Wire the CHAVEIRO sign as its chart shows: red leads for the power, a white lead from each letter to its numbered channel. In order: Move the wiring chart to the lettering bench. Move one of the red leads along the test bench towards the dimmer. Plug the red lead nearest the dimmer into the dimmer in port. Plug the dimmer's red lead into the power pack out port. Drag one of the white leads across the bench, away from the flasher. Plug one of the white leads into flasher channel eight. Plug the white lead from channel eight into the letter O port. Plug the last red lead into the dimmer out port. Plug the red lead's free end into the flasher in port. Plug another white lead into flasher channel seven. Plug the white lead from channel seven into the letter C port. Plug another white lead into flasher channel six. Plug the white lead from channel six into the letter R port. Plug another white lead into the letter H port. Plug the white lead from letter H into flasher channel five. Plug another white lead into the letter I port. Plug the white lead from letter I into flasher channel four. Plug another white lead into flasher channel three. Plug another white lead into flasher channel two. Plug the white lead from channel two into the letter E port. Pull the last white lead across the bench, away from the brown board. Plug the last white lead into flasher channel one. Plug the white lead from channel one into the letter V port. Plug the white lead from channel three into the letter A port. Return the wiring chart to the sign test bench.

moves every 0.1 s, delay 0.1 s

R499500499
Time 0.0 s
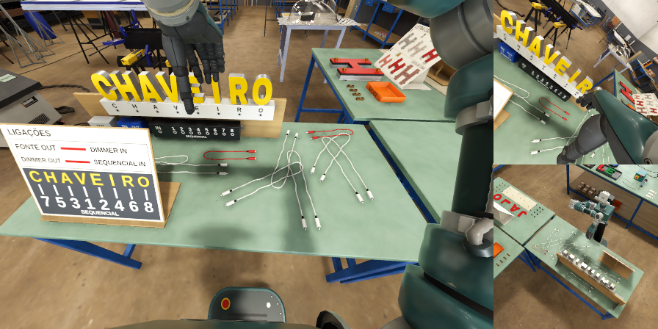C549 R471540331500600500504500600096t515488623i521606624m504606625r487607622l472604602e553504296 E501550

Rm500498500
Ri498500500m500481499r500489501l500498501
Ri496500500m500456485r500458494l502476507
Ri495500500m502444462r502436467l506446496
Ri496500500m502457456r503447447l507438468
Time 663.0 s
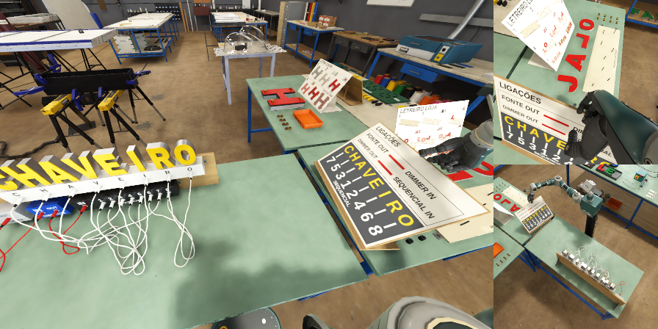C545 R635594342454582533588547505021t517522606i517572609m507544575r490540566l479540559e617553242 E489546

R495507500
R496507500i496511503
R496506500i496509503
R496506500
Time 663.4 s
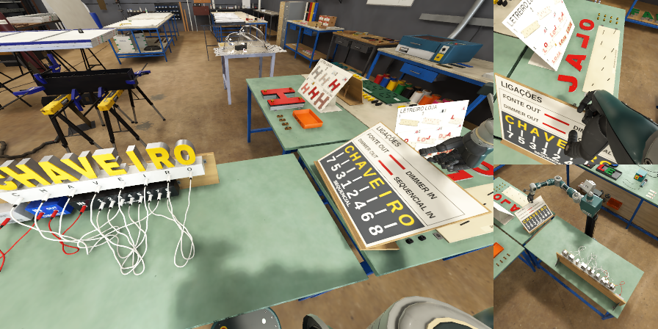C545 R635593342454582533588547505023t517522606i516576610m507544575r490540566l479540559e617553242 E489546

R496506500i497507502
Ri497505502
Ri498504501
hold
Ri498503501
Rt500499500i498503501
R494505499t500499500i498503501
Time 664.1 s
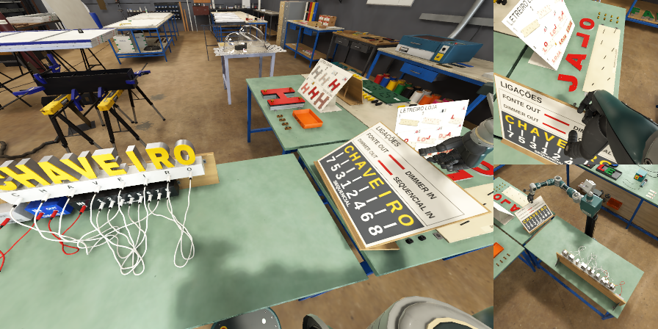C545 R634593342453582533588548505022t517522606i516574609m507544575r490540566l479540559e617553242 E489546

R489503499t500499500i498504501
R486502498t500501500
R485502498t500501500
R486502498i498505501
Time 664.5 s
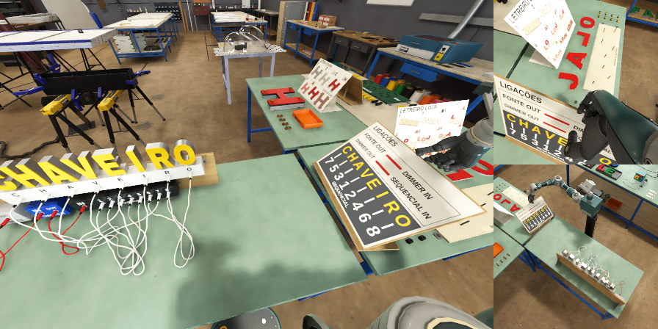C545 R631593342453582533588548505021t517521606i517572608m507544575r490540566l479540559e617553242 E489546

R486503498
R486503499
R487502499
R486502498
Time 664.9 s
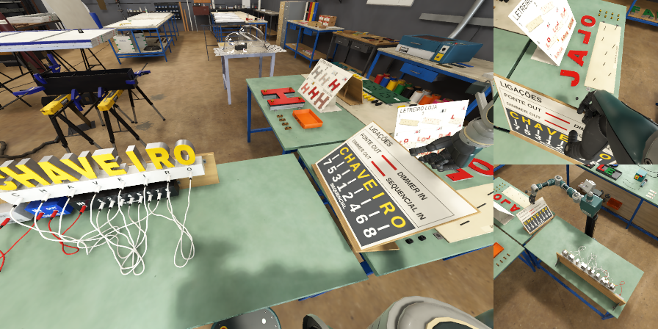C545 R625593341453582533588548505021t516522606i517572607m507544575r490540566l479540559e617553241 E489546

R486503498
R486503498
R487503499
R487503499
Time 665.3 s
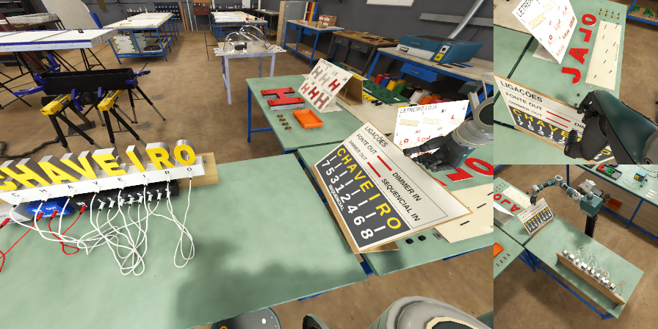C545 R620592341453582533588548505021t516522606i517572607m507544575r490540566l479540559e617552240 E489546

R486503499
R489500499
R493495499
R495488499
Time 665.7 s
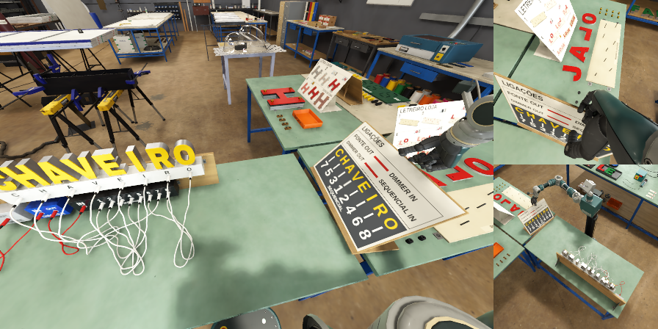C545 R617592341453582533588548505022t516522606i516575608m507544575r490540566l479540559e617552240 E489546

R496481500i499499500
R497484499i500496499
Ri501495499
Ri501497499
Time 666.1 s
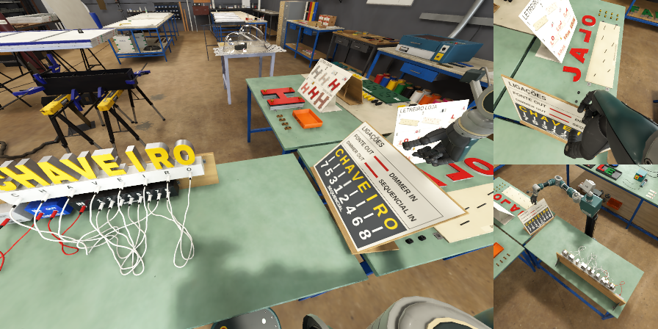C545 R616586341453582532588548504022t517522606i516575609m507544575r490540566l479540559e617552241 E489546

hold
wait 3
R498499500
hold
hold
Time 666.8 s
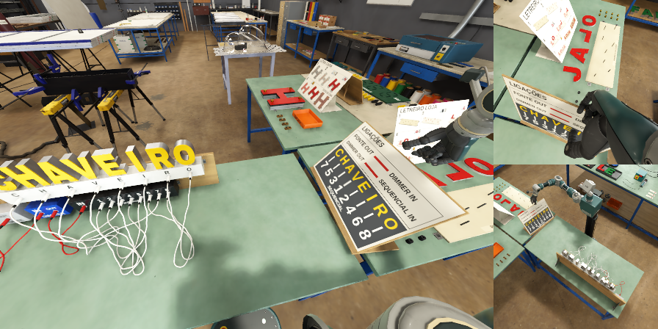C545 R615586341453582532587548505021t517522606i517573608m507544575r490540566l479540559e617553241 E489546

hold
R506499502
R514498506500499501500
R519499508
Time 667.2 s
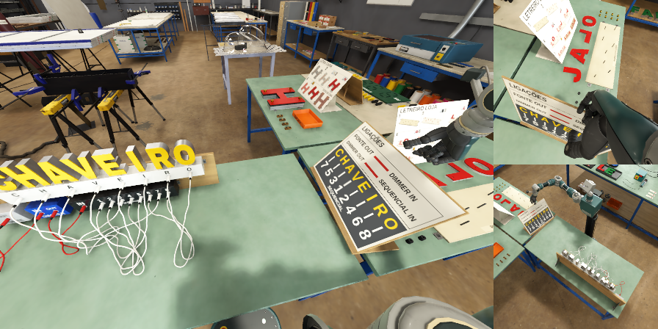C545 R618586342453582532587548505021t517522606i517573608m507544575r490540566l479540559e617553242 E489546

R520502509500500501500
R519505508500500501500
R518507507
R514508506
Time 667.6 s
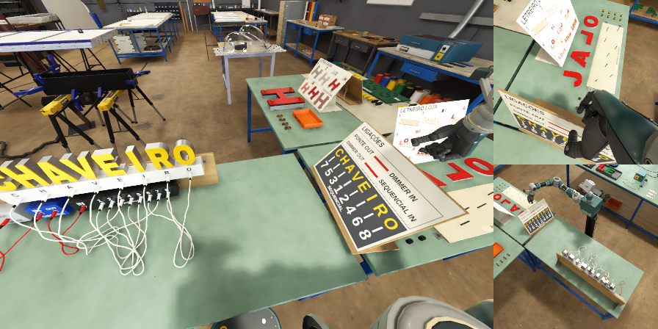C545 R626587346450581531586551505021t517522606i517573608m507544575r490540566l479540559e616554246 E489546

R510508504501500500500
R505505501
R501501499500500500500
hold
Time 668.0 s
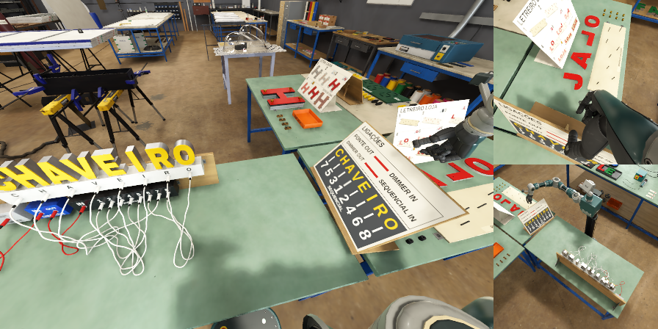C545 R630590347450581531586551506021t517522606i517573608m507544575r490540566l479540559e616554248 E489546

hold
R496504498
R493509497
R492511496
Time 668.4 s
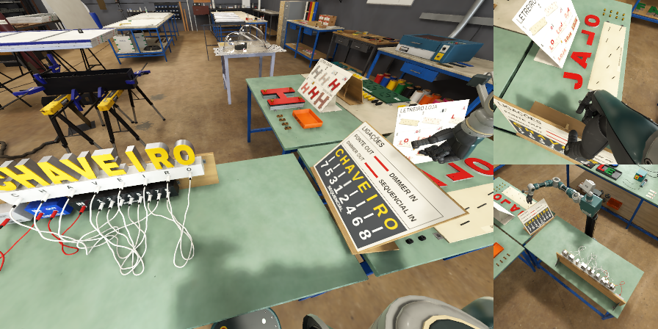C545 R629592347450581531586551506021t517522606i517573608m507544575r490540566l479540559e616554248 E489546

R492511495
R491512496
R491512497
R491511499
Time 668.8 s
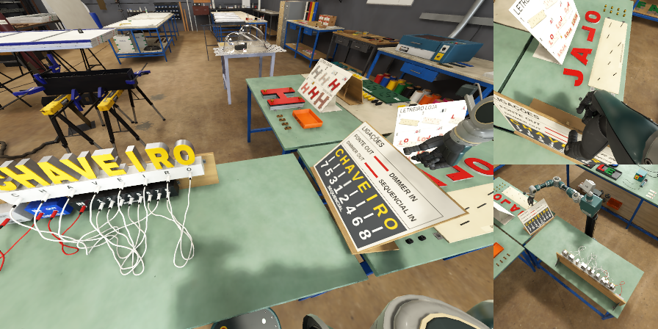C545 R626597346450581531586551506021t517522606i517573608m507544575r490540566l479540559e616553246 E489546

R491511500
R492510501
R494508501
hold
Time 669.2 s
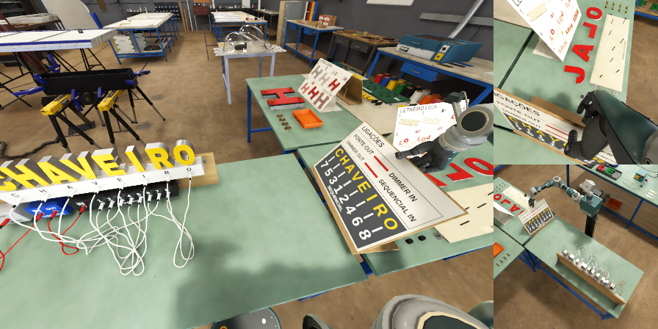C545 R623602347450581531586551506021t517522606i517573608m507544575r490541566l479540559e616553245 E489546

R497501499
Rr500499500
R498499499t500504500i500495500
hold
Rt501504500i501495500
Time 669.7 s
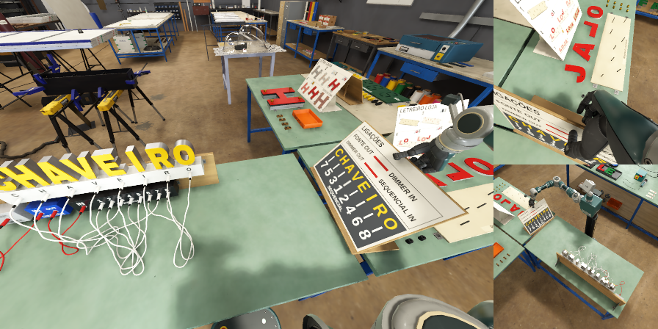C545 R623603347450581531586551506020t517523606i517572608m507544575r490540566l479540559e616553246 E489546

Ri501495500
Rt500497500i501495500
Ri500495500
Ri500495500
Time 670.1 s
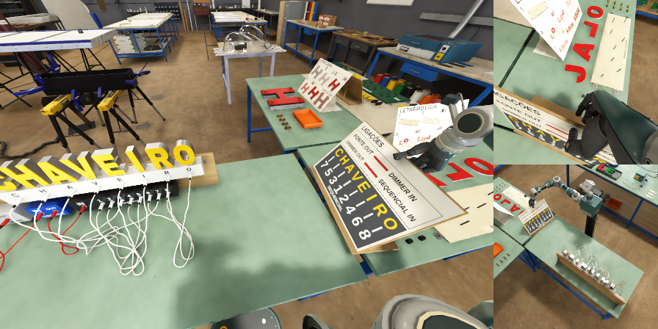C545 R623603347450581531586551506014t517525607i518565608m507544575r490540566l479540559e616553246 E489546

Ri500495500
Ri501495500
Ri501495500
Ri501495500
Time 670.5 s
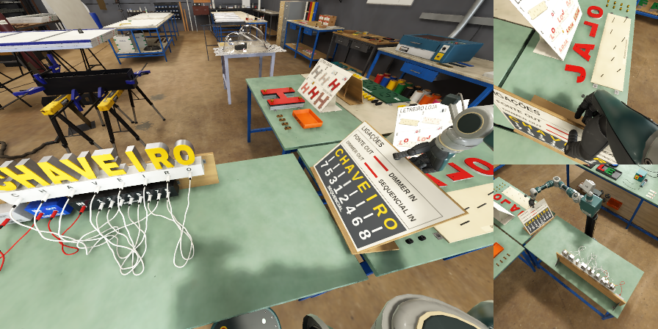C545 R623603347450581531586551506014t517523606i518559608m507544575r490540566l479540559e616553246 E489546

Ri500495500
Ri500495500
Rt501506499i501495497m500500499r500500499
Rt501515495i502489492m500500497r500500497l500500498
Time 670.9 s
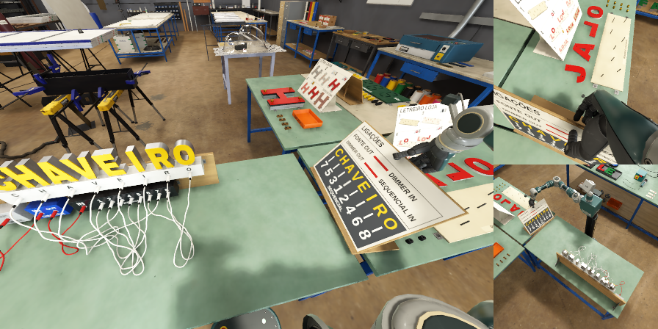C545 R623603347450581531586551506011t517523606i519553608m507543574r490540566l479540559e616553246 E489546

Rt502523491i504484487
Rt502522490i503485489m500500497r500500497l501500497
R499499499500501500500t503523488i503485490m500500497r500500497l501501498
Rt503523486i504484488m500500497l501501498
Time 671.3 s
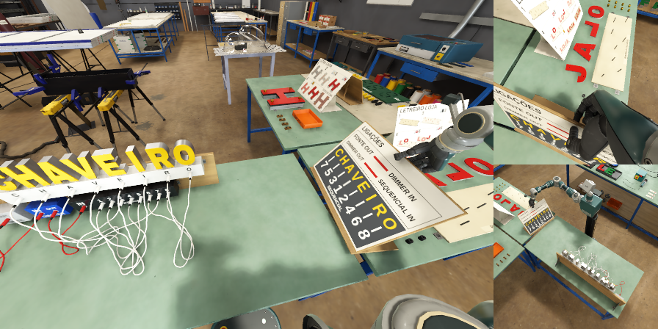C545 R623602347449580531586551507000t517530607i520546604m507544571r490542565l478540558e616553246 E489546

Rm500500497r500500497l500500498
Ri504483485m500500497r500500497l500500498
Rm500500497l500500498
hold
Rm500500497r500500497l500500498
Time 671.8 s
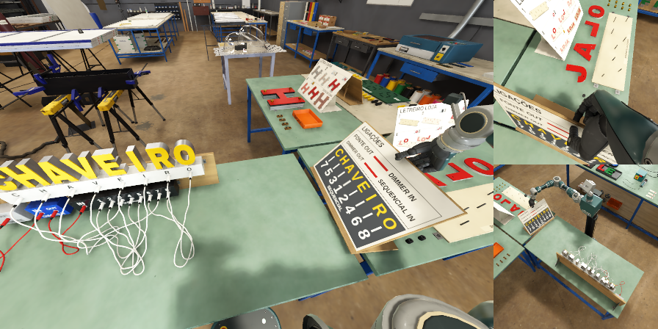C545 R623602347449580532585552507000t517532609i520547606m507545567r490544563l479541554e617553246 E489546

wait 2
R489497499500501494500m500500497r500500497l500501498
R479491498500501490500
R471486497500501488500
R469483497500501488500e500503505
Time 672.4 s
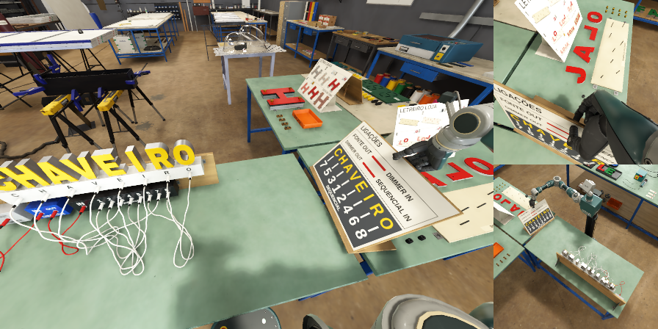C545 R619600347454583532589546507000t517532609i520547606m507545564r490545561l478542552e616552245 E489546

R469481497501501488500e500505507
R471478497502501488500r500500498
R473474496501500489500
R474473495501500490500
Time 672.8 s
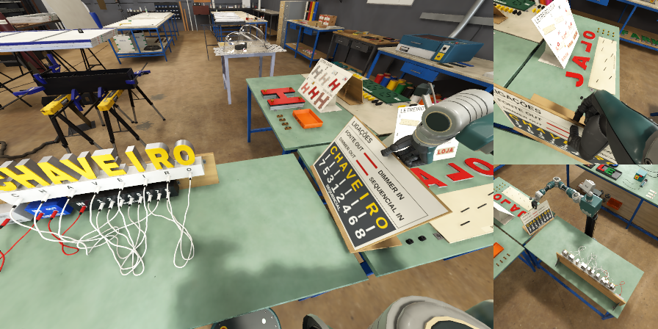C545 R607594346471590533596529507000t517533609i520548607m507545563r490545559l478542551e616554246 E489546

R480471496501500493500r500499499
R486470496500500496500
R492472492t502520484i505481482r500499499
R495476486
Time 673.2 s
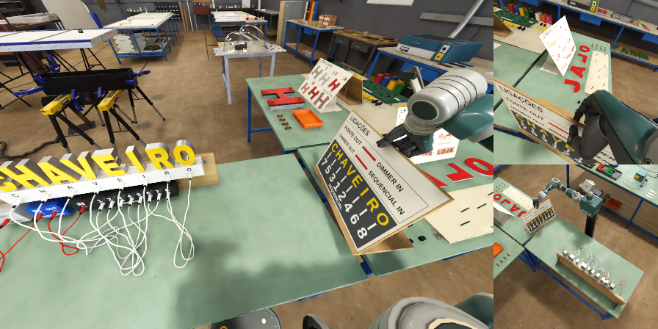C545 R600583345481592533598517507000t518533609i520548607m507545563r490544558l478542551e616555252 E489546

R496481478
R495485474
R495489475
R495491479
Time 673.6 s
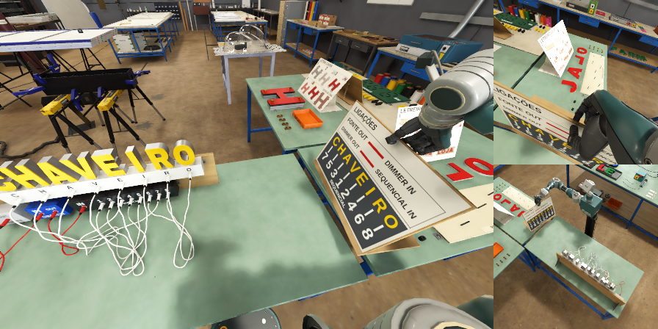C545 R598575337481592534598517507000t517533609i520548607m507545563r490544557l478542551e616554248 E489546

R497493487
R498496495
hold
hold
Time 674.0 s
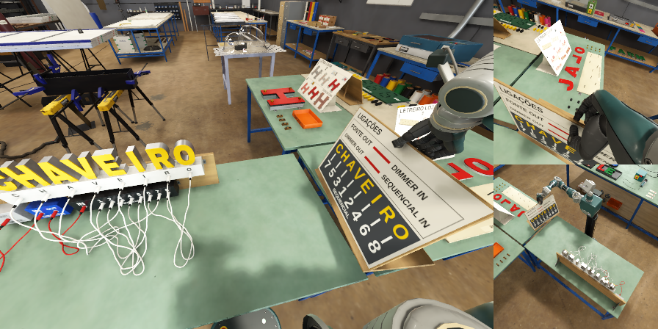C545 R597573332481592533598517507000t517533609i520548607m507545563r490544557l478542551e617554245 E489546

R499496498
R499493498e500497499
R499486498e500490499
R499479498e500483499
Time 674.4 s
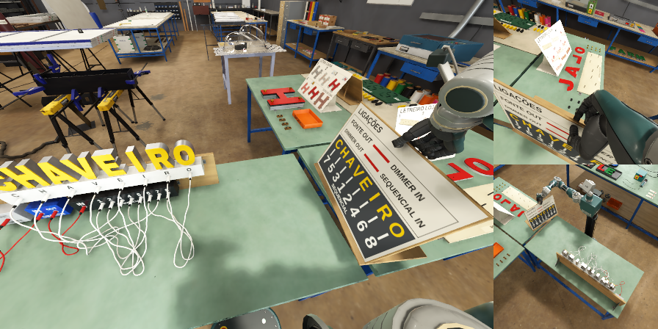C545 R596573332481592533598518507000t518533609i520548607m507545563r490544557l478542551e616554245 E489546

R499473498e500480500
R499472498e500480501
R499475498e500479499
R498477499e500478498
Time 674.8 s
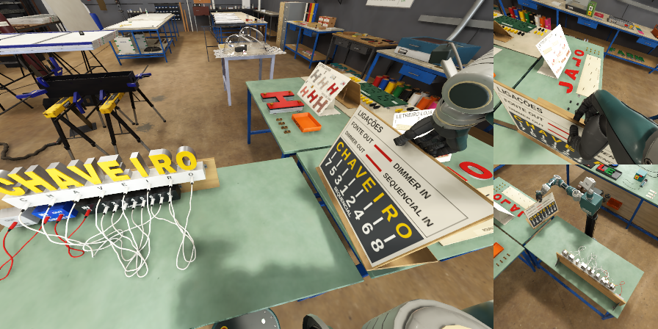C545 R597571332481592533598517507000t517533609i520548607m507545563r490544557l478542551e616554246 E489546

R498477498e500479498
R499478498e500481498
R499480498e500482498
R499481498t501519485i505481480r500499499e500483498
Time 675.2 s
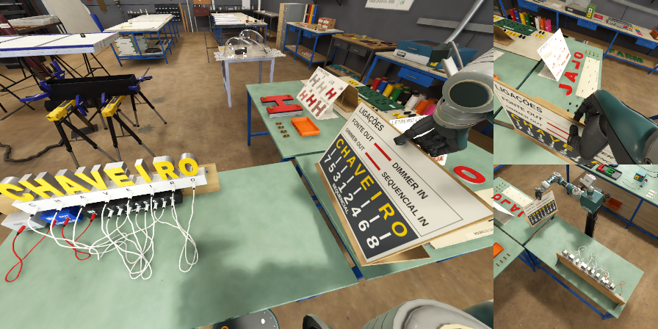C545 R596571332481592533598518507000t518533609i520548607m507545563r490544557l478542551e616554246 E489546

R499481498e500484498
R499483498e500485498
R499486498e501485496
Re501488494
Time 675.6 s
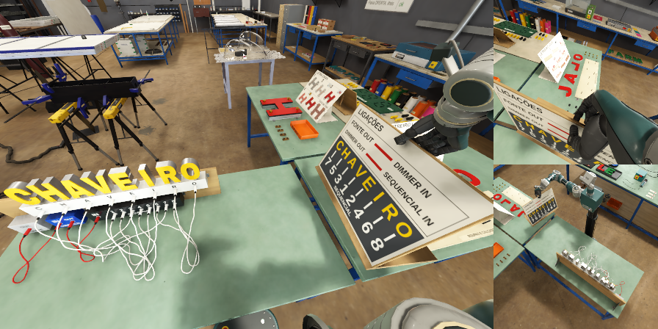C545 R596571332481592533598518507000t517533609i520548607m507545563r490543556l478542551e616553246 E489546

hold
hold
hold
hold
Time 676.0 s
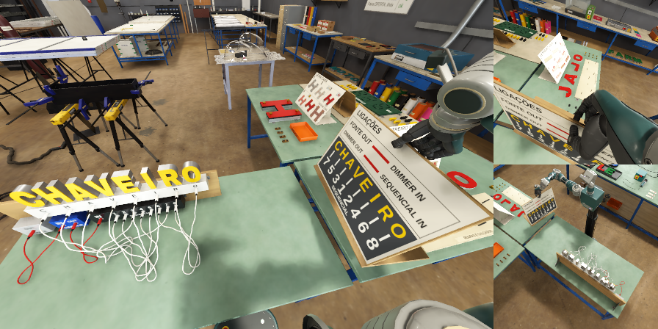C545 R597574332481592533598517507000t517533609i520548607m507545563r490543556l478542551e616554245 E489546

hold
B499504500
B498510500
B497518500
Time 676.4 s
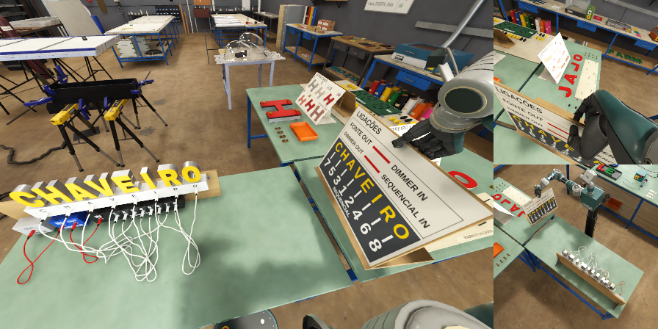C545 R596574332481592533598518507000t517533609i520548607m507545563r490543556l478542551e616554245 E489546

B497525500
B496532500
B494538501
B493544501
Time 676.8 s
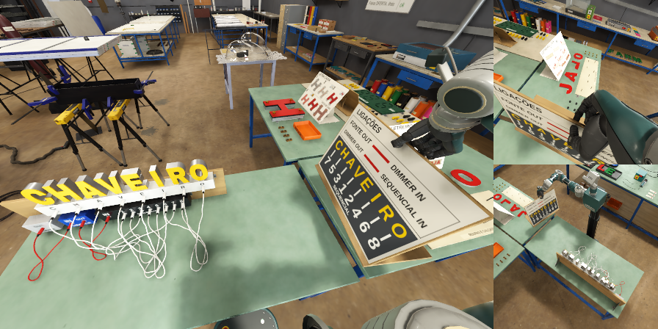C545 R596573332481592533598517507000t517533609i520548607m507545563r490543556l478542551e616554245 E489546

B493550500
B492554500
B491558500
B490562501
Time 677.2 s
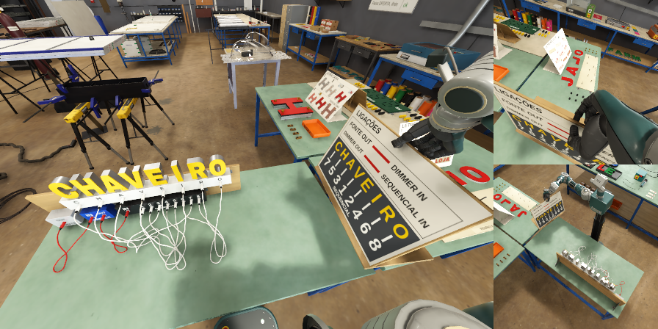C545 R596573332481592533598518507000t517533609i520548607m507545563r490543556l478542551e616554245 E489546

B490566501
B490569501
B490571500
B489572500
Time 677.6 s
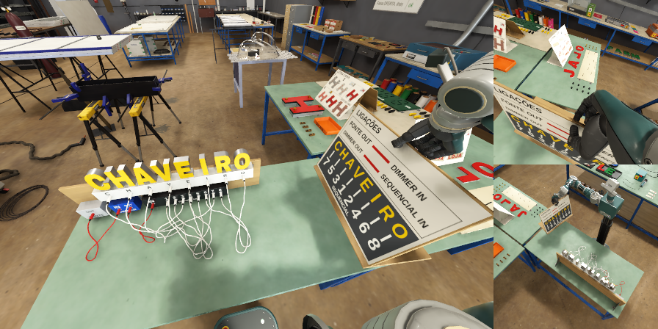C545 R596573332481592533598518507000t517533609i520548607m507545563r490543556l478542551e616554245 E489546

B489572500
B489572501
B490571501
Rt500519486i505480479 B490569501
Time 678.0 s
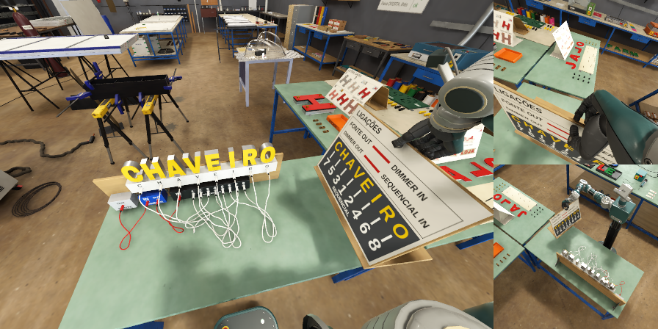C545 R596573332481592533598518507000t517533609i520548607m507545563r490543556l478542551e616554245 E489546

B490567500
B490565500
B491562500
B491557500
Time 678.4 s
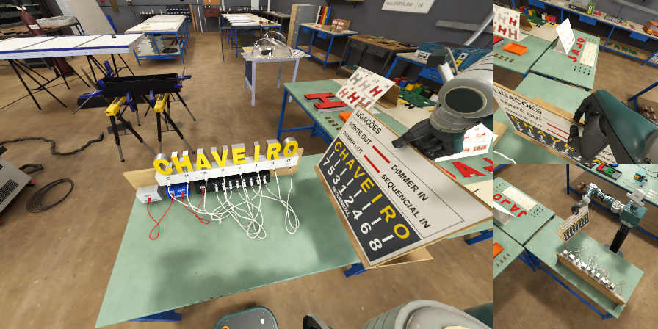C545 R597573332481592533598518507000t517533609i520548607m507545563r490543556l478542551e617554245 E489546

B492552501
B493547501
B494542500
B495536500
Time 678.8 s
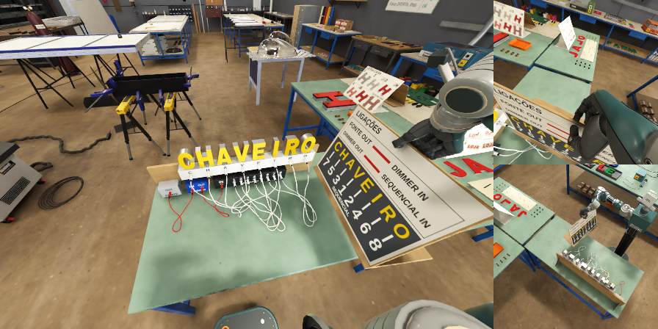C545 R597573332481592533598518507000t517533609i520548607m507545563r490543556l478542551e617554245 E489546

B495529500
B496522500
B498515500
B499509500
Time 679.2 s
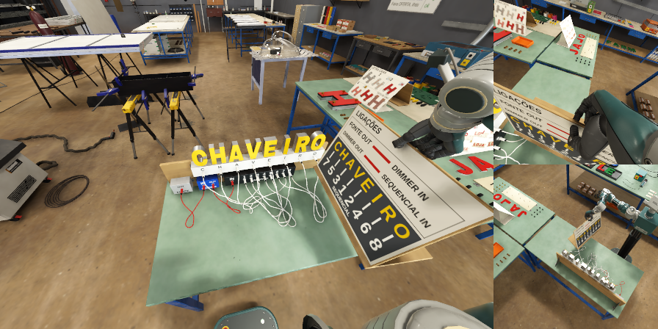C545 R597573332481592533598517507000t517533609i520548607m507545563r490543556l478542551e617554245 E489546

B500505500
B499509500
B499519500
B498531500
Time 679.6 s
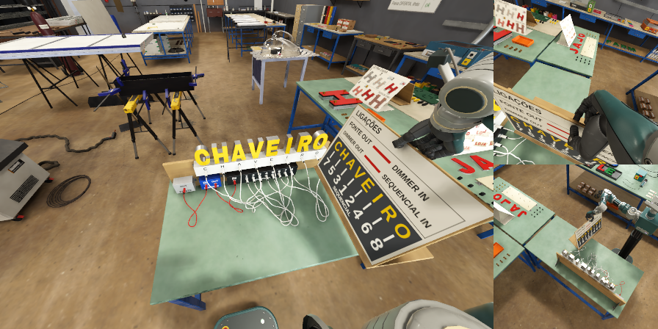C545 R597574332481592533598518507000t517533609i520548607m507545563r490543556l478542551e616554245 E489546

B498542500
B497550501
B497557501
B496562500
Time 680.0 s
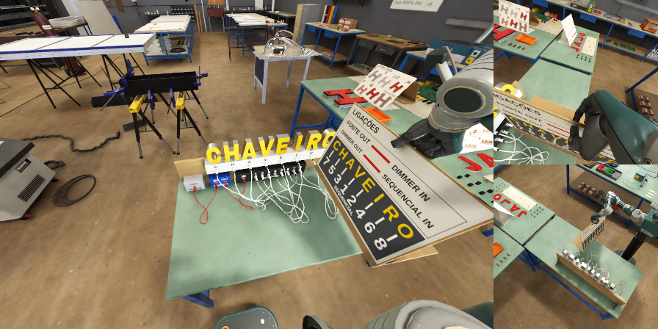C545 R595573332481592533598517507000t516533609i520548607m507545563r490543556l478542551e616554245 E489546

Rt501518487i505480478 B496566500
B496567500
B497567500
B497565500
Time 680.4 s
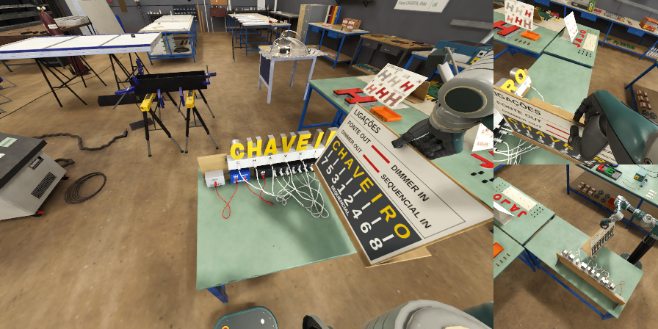C545 R596573332481592533598518507000t516533609i520548607m507545563r490543556l478542551e616554245 E489546

B496561501
B496556501
B497549500
B498540500
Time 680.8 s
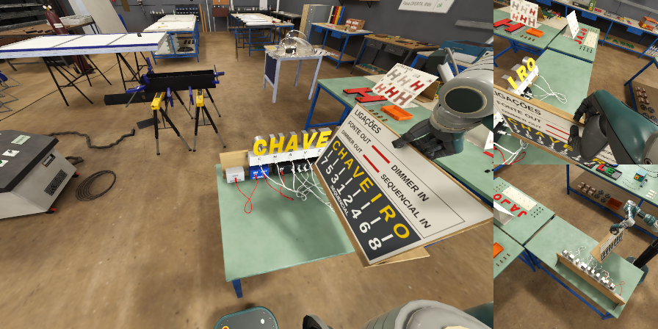C545 R597573332481592533598517507000t516533609i520548607m507545563r490543556l478542551e617554245 E489546

B498530500
B499520500
B500509500
hold
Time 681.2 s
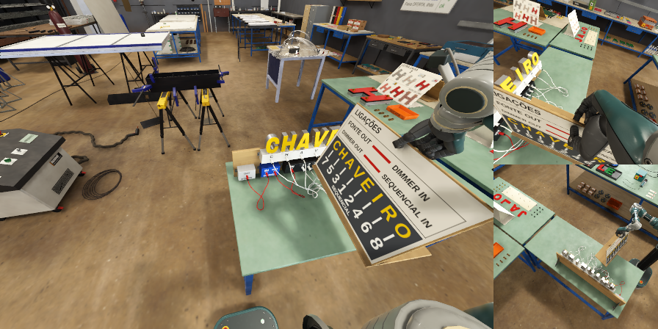C545 R598573332481592533598517507000t516533609i520548607m507545563r490543556l478542551e618554245 E489546

hold
hold
hold
hold
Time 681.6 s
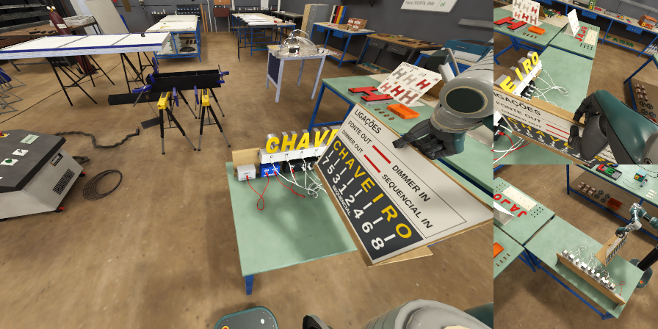C545 R597574332481592533598518507000t516533609i520548607m507545563r490543556l478542551e616554245 E489546

hold
Ri506480477
hold
hold
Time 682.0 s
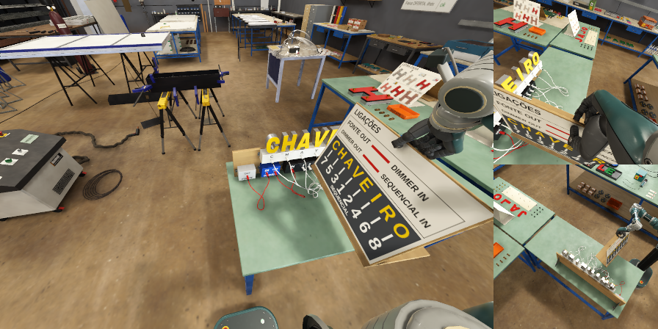C545 R596573332481592533598518507000t516533609i520548607m507545563r490543556l478542551e617554245 E489546

R496500498500494500500
R492504497500487500500
R490507496501484500500
R489509497501483500500
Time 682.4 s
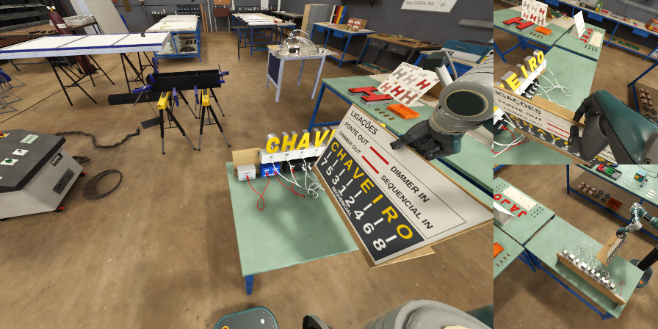C545 R595575332478593531597517516000t516532609i520548607m507545563r490543556l478542551e616554242 E489546

R487510497500482500500
R487511498500482500500
R487511498501482501500
R486512498501482501500
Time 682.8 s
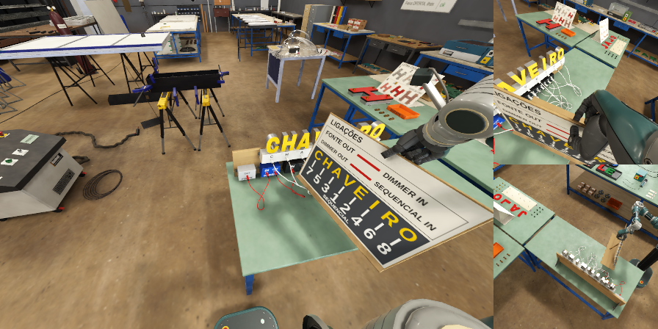C545 R590580332471593524590517541000t516532609i520548607m507545563r490543556l478542551e616553236 E489546

R486512497500482500500
R486512497500481500500
R486512498501481500500
R486512498501482500500
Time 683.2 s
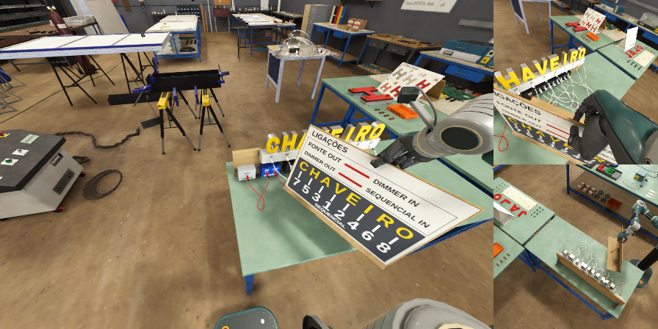C545 R584587331465592515575518564000t516532609i520548607m507545563r490543556l478542551e616552232 E489546

R485513498500482500500
R485513498500482500500
R486514498500482500500
R486514498501482501500e500505500
